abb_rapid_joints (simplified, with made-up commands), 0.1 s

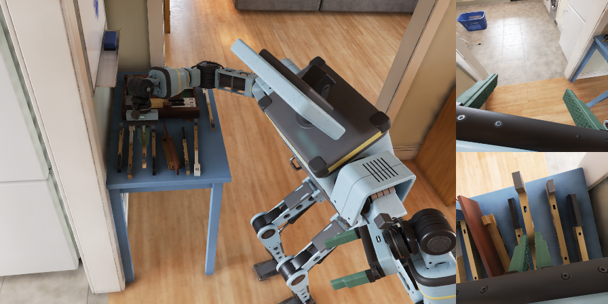R joints 93 64 -50 90 -86 88 -52, 552 -389 81, 10 36 -93, 96 -29 0, 11. L joints 31 68 70 134 -74 98 -2, 345 413 352, 76 -31 -57, -51 -83 -23, 110. Torso joints 299. Base. Camera 802 710 1095, -35 -64 -68, -91 42 8
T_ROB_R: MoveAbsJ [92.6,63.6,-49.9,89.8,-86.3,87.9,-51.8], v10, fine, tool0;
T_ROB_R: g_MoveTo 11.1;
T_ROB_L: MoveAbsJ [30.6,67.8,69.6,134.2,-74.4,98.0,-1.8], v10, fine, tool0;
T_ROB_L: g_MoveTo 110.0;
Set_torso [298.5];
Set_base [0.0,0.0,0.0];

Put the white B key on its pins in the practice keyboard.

T_ROB_R: MoveAbsJ [93.5,69.1,-47.7,91.6,-84.8,89.0,-45.7], v300, fine, tool0;
T_ROB_R: g_MoveTo 0.0;
T_ROB_L: MoveAbsJ [30.6,67.9,69.7,134.2,-74.3,98.0,-1.7], v10, fine, tool0;
Set_base [-0.1,-0.1,0.0];
